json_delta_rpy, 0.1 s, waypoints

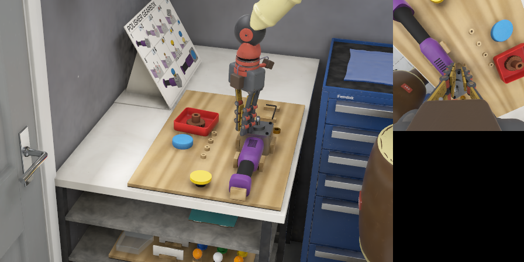R 541 -51 96, 0 0 -100, 80 -59 0, 15. Base. Camera 385 1549 943, 15 -87 -48, -98 -19 2

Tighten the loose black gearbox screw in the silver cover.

{"arm": {"position": {"x": -2.9, "y": 0.4, "z": -0.1}, "rotation": {"roll": 0.0, "pitch": 0.1, "yaw": 30.0}}, "base": {"forward": 0.3, "left": -0.1, "turn_left": 0.0}}
